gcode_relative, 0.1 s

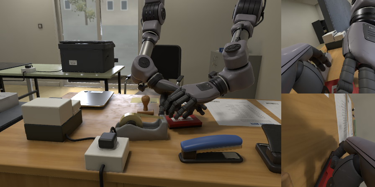R 385 -2 10, 53 37 -76, -62 78 -6, 92, tips 13 -12 123, 22 42 63, 5 147 108, -20 145 97, -45 123 84. L 424 9 47, 8 -49 -87, -70 59 -40, 62, tips 15 -9 124, 24 -86 126, 5 -86 125, -14 -86 122, -36 -86 109. Camera 1015 158 283, -87 -41 -28, -43 90 0

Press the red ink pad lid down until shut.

T1 G91 G1 X1.0 Y-0.3 Z4.0 A0.0 B0.0 C0.0 S91.9
T2 G91 G1 X-0.6 Y1.0 Z6.1 A0.0 B0.0 C0.0 S72.0
